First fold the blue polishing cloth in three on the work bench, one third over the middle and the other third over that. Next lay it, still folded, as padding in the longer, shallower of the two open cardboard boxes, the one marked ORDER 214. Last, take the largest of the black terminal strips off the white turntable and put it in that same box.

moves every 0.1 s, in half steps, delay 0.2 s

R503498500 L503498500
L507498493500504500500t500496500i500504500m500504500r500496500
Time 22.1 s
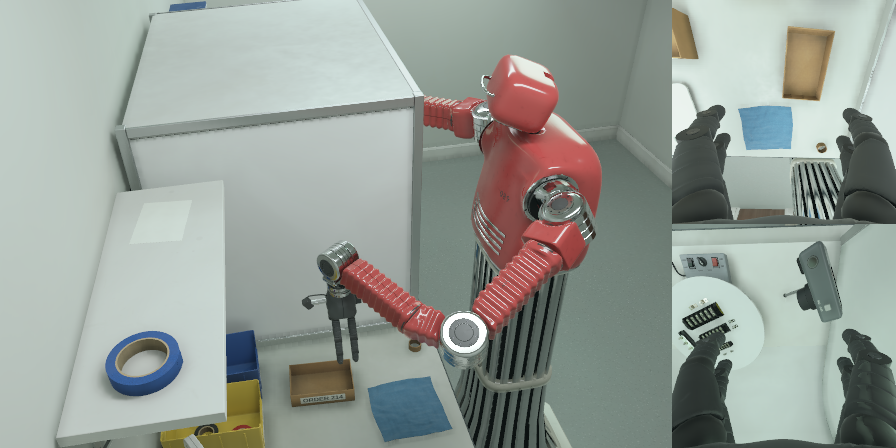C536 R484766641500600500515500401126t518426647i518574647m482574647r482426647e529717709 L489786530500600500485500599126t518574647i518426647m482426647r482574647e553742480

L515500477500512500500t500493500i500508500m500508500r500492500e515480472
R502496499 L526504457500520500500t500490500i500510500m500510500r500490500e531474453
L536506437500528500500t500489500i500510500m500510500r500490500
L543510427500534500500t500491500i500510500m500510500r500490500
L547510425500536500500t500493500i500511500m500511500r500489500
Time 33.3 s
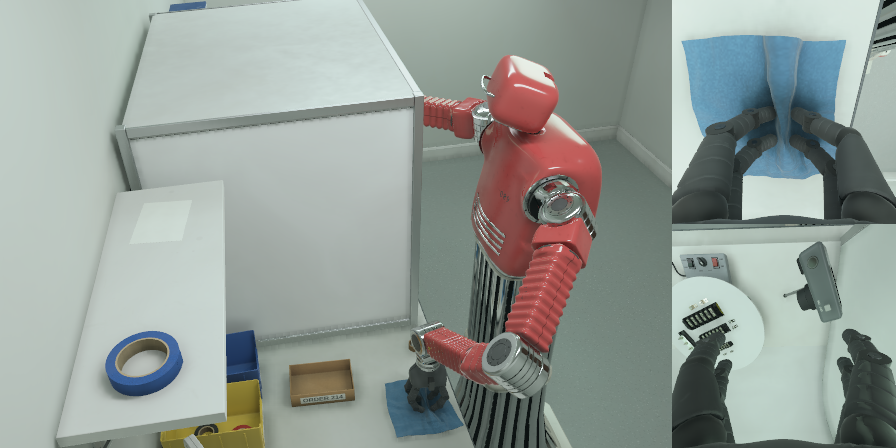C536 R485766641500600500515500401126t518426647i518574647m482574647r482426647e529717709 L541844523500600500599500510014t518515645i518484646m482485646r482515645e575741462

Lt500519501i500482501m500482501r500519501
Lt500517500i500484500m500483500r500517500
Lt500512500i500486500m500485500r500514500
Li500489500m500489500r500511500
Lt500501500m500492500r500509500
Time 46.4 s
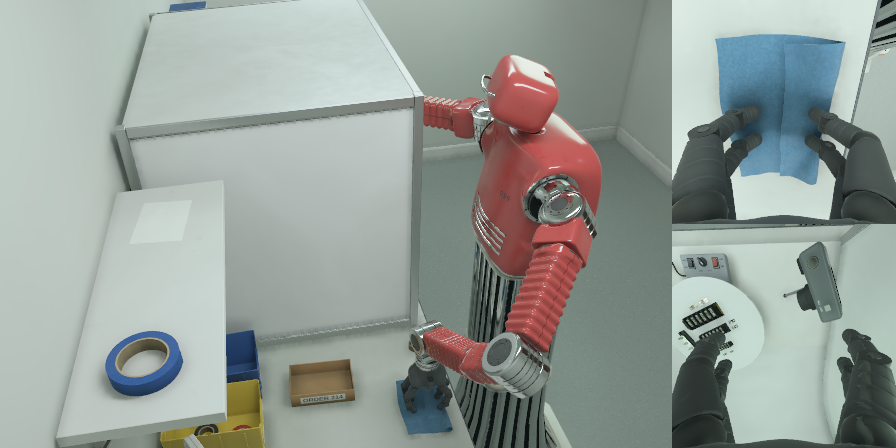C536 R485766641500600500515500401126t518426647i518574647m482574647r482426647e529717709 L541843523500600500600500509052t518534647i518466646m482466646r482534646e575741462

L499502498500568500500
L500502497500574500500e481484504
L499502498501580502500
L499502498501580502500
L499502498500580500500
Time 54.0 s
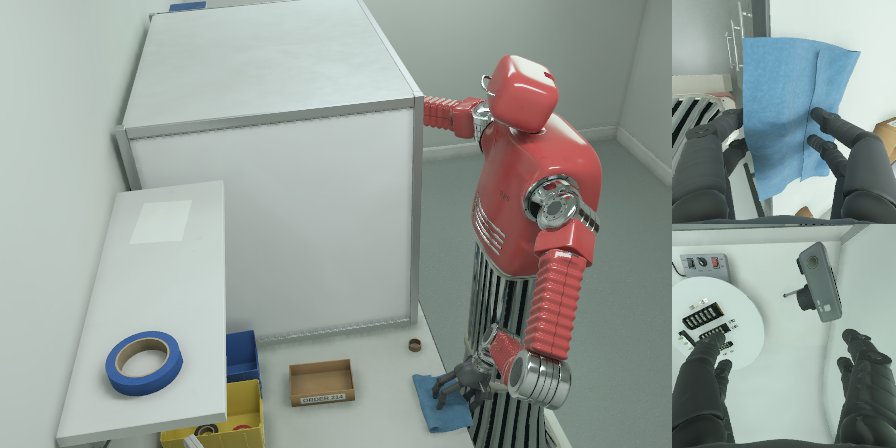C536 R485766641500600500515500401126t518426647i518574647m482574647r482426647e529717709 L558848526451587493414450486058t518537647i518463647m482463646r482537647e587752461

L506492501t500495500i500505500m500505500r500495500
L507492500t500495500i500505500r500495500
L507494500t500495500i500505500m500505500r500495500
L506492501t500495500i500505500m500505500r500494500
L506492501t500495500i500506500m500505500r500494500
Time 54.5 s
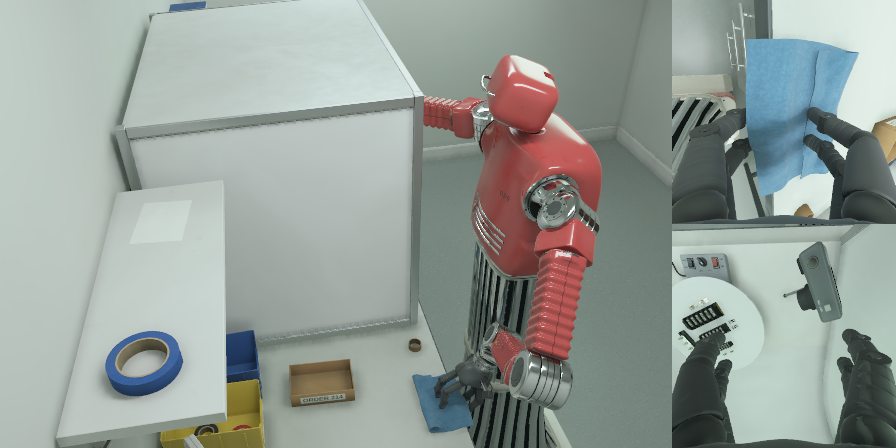C536 R485766641500600500515500401126t518426647i518574647m482574647r482426647e529717709 L559847526451587493414450486049t518532647i518467647m482467646r482533647e588752461

L507492503t500494500i500506500m500505500r500494500
L507492503t500494500i500506500m500505500r500494500
L506492501t500494500i500506500m500505500r500494500
L506492501t500494500i500506500m500505500r500494500
L506492501t500494500i500506500m500505500r500494500
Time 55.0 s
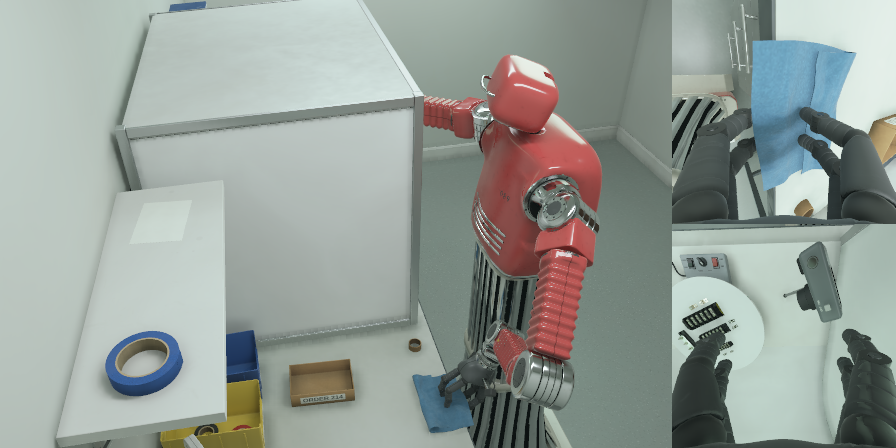C536 R485766641500600500515500401126t518426647i518574647m482574647r482426647e529717709 L560845526451587493414450487032t518524647i518475647m482474646r482524647e589751461

L506492501t500494500i500506500m500505500r500494500
L506492501t500494500i500503500m500505501r500494500
L506494501t500495499i500500499m500505500r500494499
L506494501t500495500m500505500r500494500
L507492500t500495500m500506500r500494500
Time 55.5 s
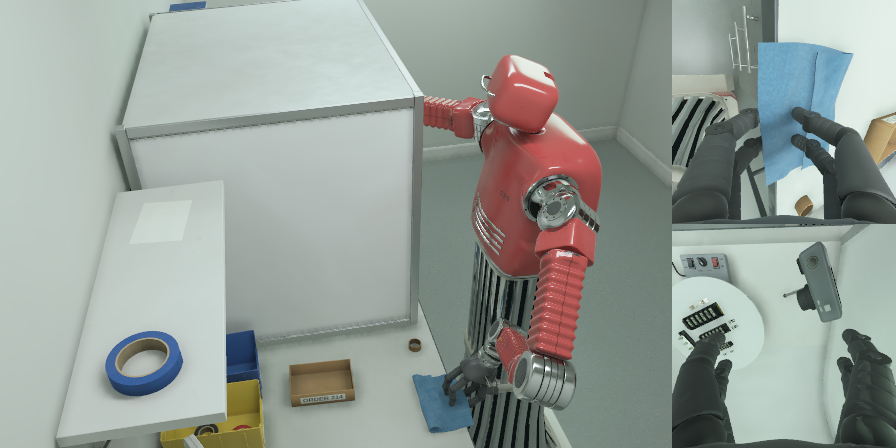C536 R485766641500600500515500401126t518426647i518574647m482574647r482426647e529717709 L562844526451587493414450486017t518515647i518481647m482481647r482516647e589751460

L506492501t500496500m500505500r500495500
L506494501t500495500m500505500r500494500
L506494501t500495500m500506500r500494500
L504494499t500495500m500506500r500494500
L500490500501500494500t500495500m500506500r500494500
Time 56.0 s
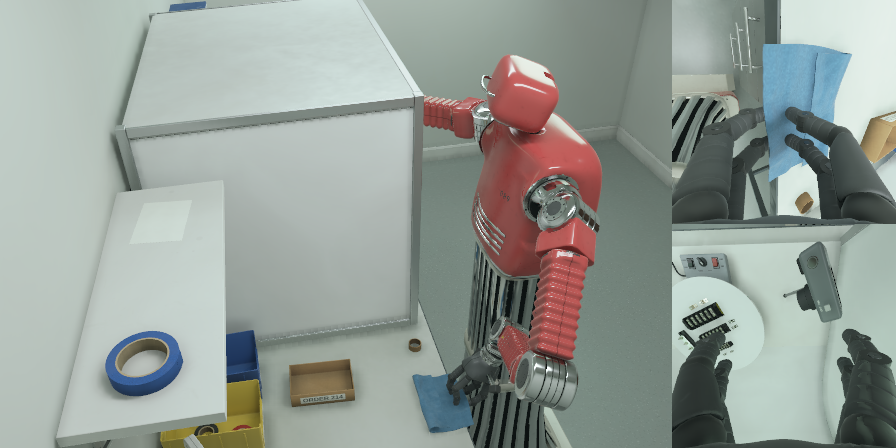C536 R485766641500600500515500401126t518426647i518574647m482574647r482426647e529717709 L563843527451587493414450486010t518507647i518480646m482489647r482507647e590751460

L497482500501500487500t500495500m500507499r500494499
L490472500504500475500m500508499
L483466497506500464500t500499500m500505498r500495498
L475468496507500458500t500495497i500508498m500513494r500486494e459442490
L468472496507500455500t500490495i500516495m500520490r500479490
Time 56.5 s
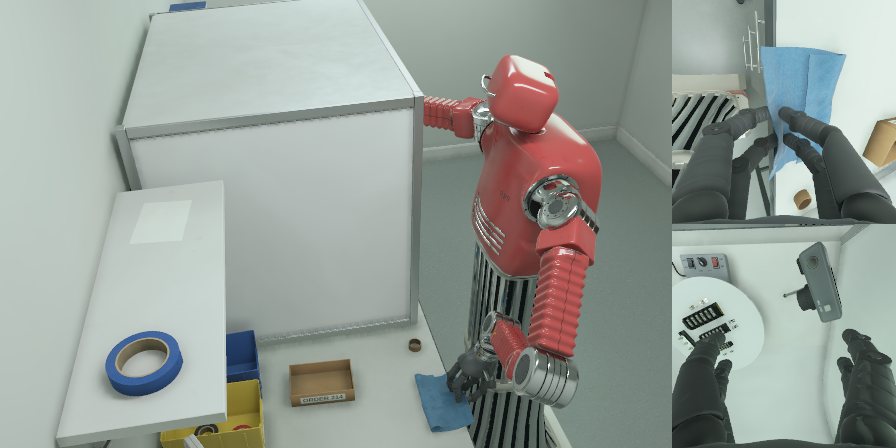C536 R485766641500600500515500401126t518426647i518574647m482574647r482426647e529717709 L562838526466594495407466485004t518501647i518480646m482491649r482507649e587744457

L462476495507500455500t500487493i500520493m500526487r500474486
L461480494507500455500i500518493e457466509
L460484492508500453500e459480515
L459494495508500450500e451494525
L459502495507500448500
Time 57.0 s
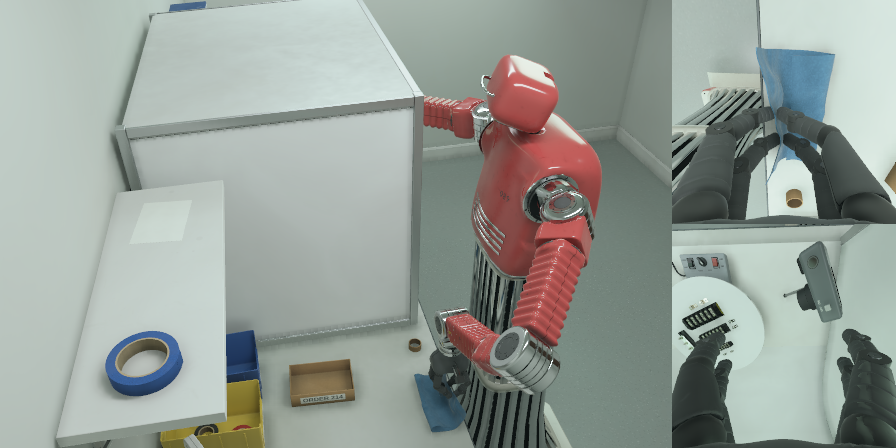C536 R485766641500600500515500401126t518426647i518574647m482574647r482426647e529717709 L554833525503600500401503485000t518498645i518484646m482490649r482505648e577733457

L459506495507500448500
L466510497508500453500m500526486
L479520498508500457500
L492526499505500467500
L498528501504500475500
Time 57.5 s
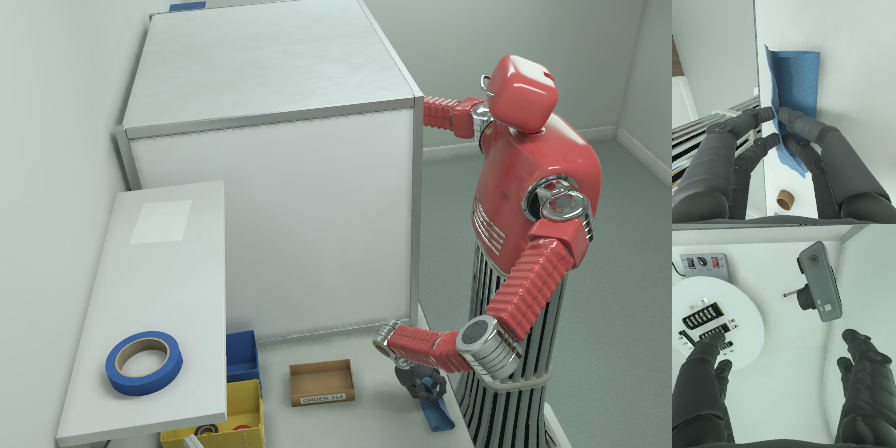C536 R484766641500600500515500401126t518426647i518574647m482574647r482426647e529717709 L544835524546588507413547487000t518498645i518484646m482490649r482505648e563735467

L501524502503500483500
hold
hold
hold
hold
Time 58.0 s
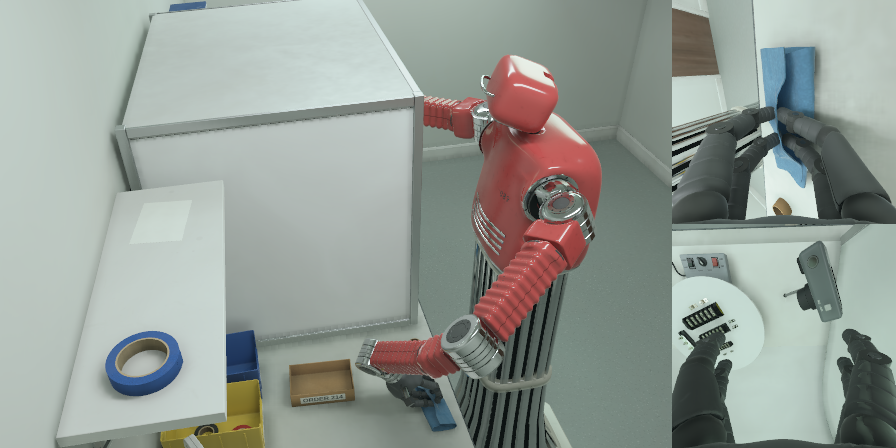C536 R484766641500600500515500401126t518426647i518574647m482574647r482426647e529717709 L544840524561578510422562488000t518498645i518484646m482490649r482505648e557743477

L502498499
L502498499498500501500t501492495i500516494m500524488r500477488
L500494500499500506500t501506499i500505497m500509493r500494494
L497490500498500511500t501525502i500491501m500488498r500517499
L494488499498500514500t500533502i500483501m500478498r500528499
L492486499497500520500t500529501i500481502m500474500r500531500
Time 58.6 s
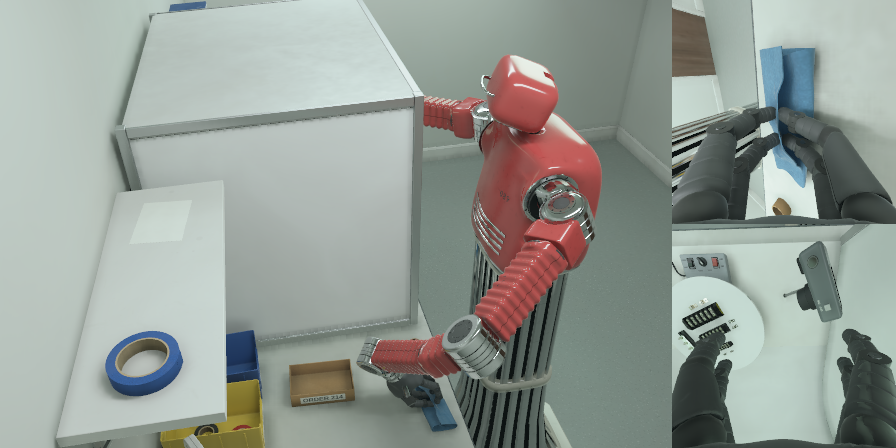C536 R484766641500600500515500401126t518426647i518574647m482574647r482426647e529717709 L543840524559580509420559488000t518501645i518485645m482490648r482505647e557742476

L490480497495500528500t500515500i500488501m500483500r500519500e513466471
L494474499494500536500m500494500r500507500
L503468500494500543500t500501500
L514466502494500546500r500499500
L524466502493500545500
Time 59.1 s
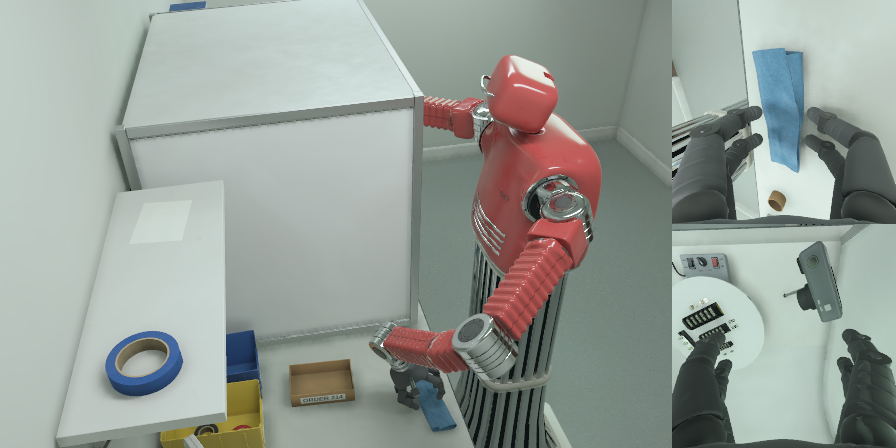C536 R484766641500600500515500401126t518426647i518574647m482574647r482426647e529717709 L541835523532595505407533486049t519533647i518467647m482467647r482534647e563733466

L525472504494500539500
L521478505497500530500
L514486502497500520500
L506492501
hold
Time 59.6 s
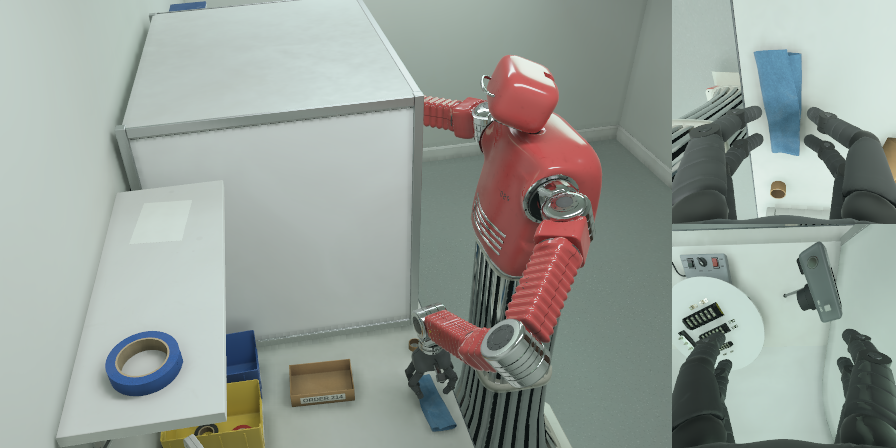C536 R485766641500600500515500401126t518426647i518574647m482574647r482426647e529717709 L545828524501600500401501485049t519533647i518467647m482467647r482533647e574730458

L500498500
hold
L503506500500498500500i500501500m500501500
L503522500500492500500t500496499i500506499m500506499r500494499
L504536502500488500500t500499500i500501500m500501500r500499500
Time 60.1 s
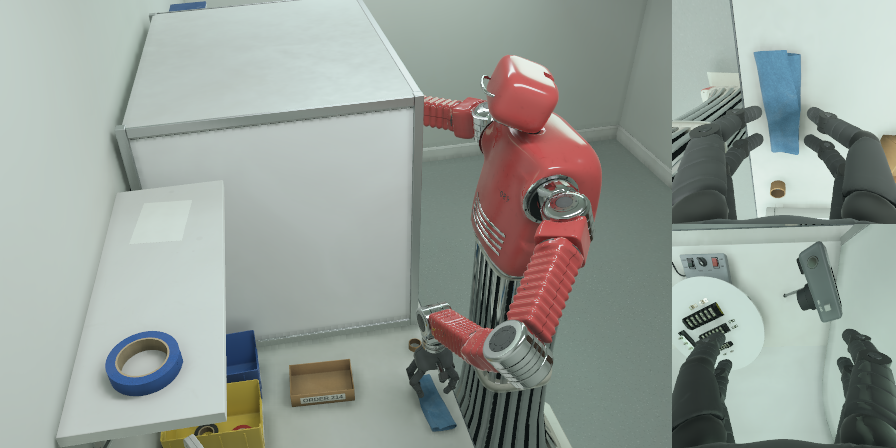C536 R485766641500600500515500401126t518426647i518574647m482574647r482426647e529717709 L545828524500600500401500485049t519533647i518467647m482467647r482533647e574730458

L504544502501488502500t500497499i500504499m500504499r500496499
L504544502501492502500t500500501i500499500m500499500r500501500
L504534499500496500500
L503526500
L500520500
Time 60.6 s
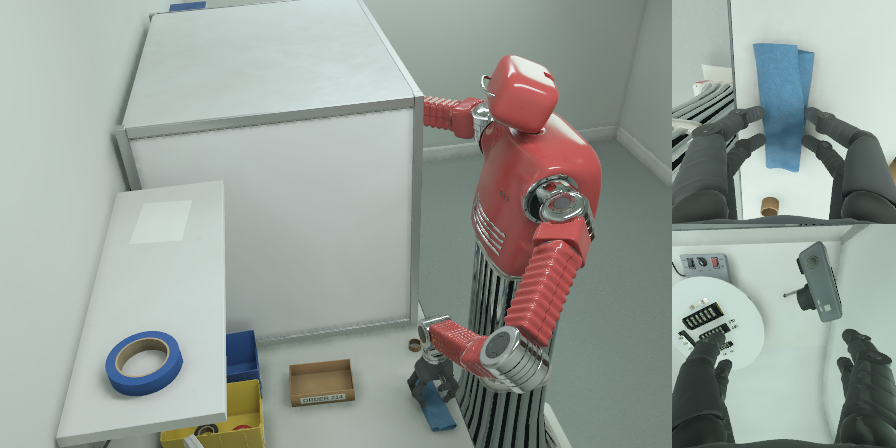C536 R485766641500600500515500401126t518426647i518574647m482574647r482426647e529717709 L546839524500600500403500476044t519531646i518471646m482470646r482530646e573735460

L500516500
hold
L503500500
Li500499501
hold
Lt500496500i500501501m500502501r500498501
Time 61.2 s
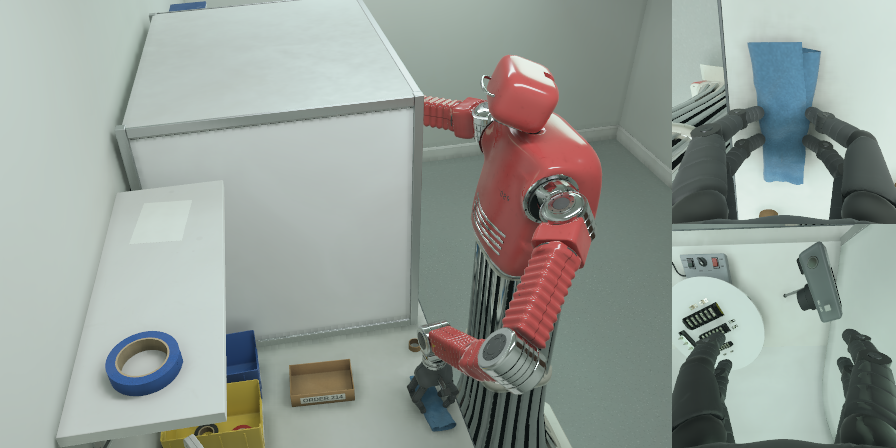C536 R485766641500600500515500401126t518426647i518574647m482574647r482426647e529717709 L546843524500600500403500476044t519531647i518470646m482470646r482531646e573738462

Lt500494499i500504500m500504500r500496500
hold
Lt500494500i500505500m500505500r500495500
Lm500505500r500496500
Lt500496500i500504500r500496500
Lt500495500i500504501m500505500r500496501
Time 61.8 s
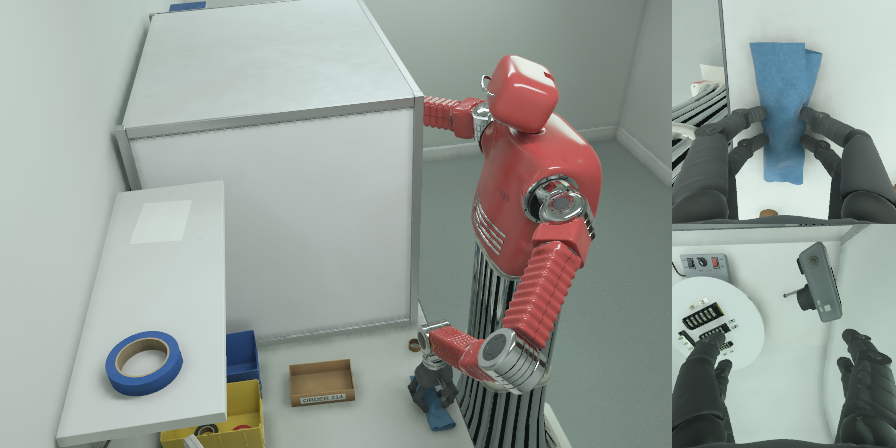C536 R485766641500600500515500401126t518426647i518574647m482574647r482426647e529717709 L546843524500600500403500476034t519524647i518474646m482474646r482527646e573738462

Lt500495500m500505500r500496501
Lt500495500i500504500m500505500r500496500
Lt500495500i500505500m500505500r500495500
Lt500495500i500505500m500505500r500495500
Lt500495500m500505500r500495500
